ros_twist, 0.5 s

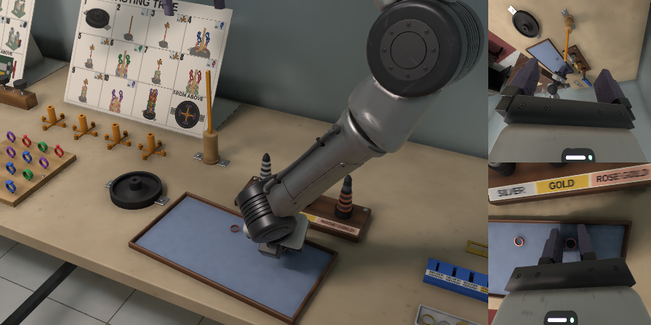R 5 -264 26, 59 -2 -81, -3 -100 0, 27. L 279 13 319, -20 -18 -96, 67 -74 0, 94. Base. Camera -669 -430 670, 77 27 -57, 34 -94 0

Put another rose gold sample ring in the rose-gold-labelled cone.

right_twist: {linear: {x: -0.002, y: 0.001, z: 0.001}, angular: {x: 0.00, y: 0.00, z: 0.00}}
right_gripper: {position: 0.016}
left_twist: {linear: {x: 0.000, y: 0.000, z: 0.000}, angular: {x: 0.00, y: 0.00, z: 0.00}}
left_gripper: {position: 0.094}
cmd_vel: {linear: {x: 0.000, y: 0.000}, angular: {z: 0.000}}
